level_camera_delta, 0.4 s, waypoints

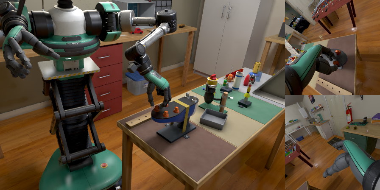R -254 204 557, 81 54 -25, -26 -6 -96, 96, tips 15 -12 123, 21 106 124, 4 106 125, -13 107 122, -28 104 102. L 81 440 765, -1 100 -1, -97 0 24, 21, tips 15 -29 125, 24 -65 125, 7 -65 125, -10 -40 66, -21 -39 60. Base. Camera 614, 2 46 89, 100 -5 0

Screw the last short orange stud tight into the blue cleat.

R500501500 L501504500503400500501t500500499i500500500m500500500r500500500l500500500 B500500500
